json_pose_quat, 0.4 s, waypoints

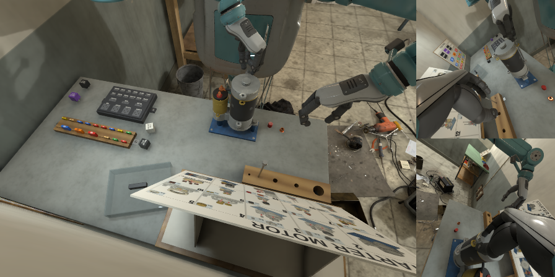R 339 57 252, 1 1 -100, 52 86 1, 9, tips 15 30 124, 15 64 126, 7 44 68. L 496 249 262, 0 0 -100, -24 97 0, 36, tips 15 -21 124, 24 -72 125, 6 -72 125. Base. Camera 847 83 668, -49 -16 -85, -26 97 -4
{"right": {"position": [0.339, 0.057, 0.252], "rotation": [0.003, 0.268, 0.963, 0.004], "gripper": 0.009, "thumb": [0.015, 0.030, 0.124], "index": [0.015, 0.064, 0.126], "middle": [0.007, 0.044, 0.068]}, "left": {"position": [0.496, 0.249, 0.262], "rotation": [0.001, -0.120, 0.993, 0.002], "gripper": 0.036, "thumb": [0.015, -0.021, 0.124], "index": [0.024, -0.072, 0.125], "middle": [0.006, -0.072, 0.125]}, "base": [0.000, 0.000, 0.000]}

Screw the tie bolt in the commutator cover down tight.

{"right": {"position": [0.340, 0.057, 0.253], "rotation": [-0.003, -0.100, 0.995, 0.007], "index": [0.015, 0.064, 0.125], "middle": [0.006, 0.044, 0.071]}, "left": {"position": [0.495, 0.249, 0.262], "thumb": [0.016, -0.021, 0.124], "index": [0.023, -0.072, 0.125]}}
